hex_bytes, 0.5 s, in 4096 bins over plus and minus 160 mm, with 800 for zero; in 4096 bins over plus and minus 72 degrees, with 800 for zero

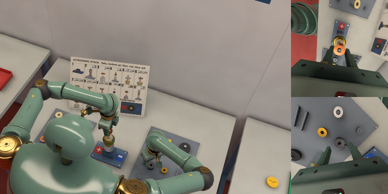R 142 1581 805, 0 100 0, -89 0 -46, 56. L -73 1404 871, 0 100 0, 33 0 94, 36. Base. Camera 1641, 6 79 60, 100 -7 0

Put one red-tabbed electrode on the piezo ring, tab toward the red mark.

8008008008008008007D28027FE96E800800800B38800800800
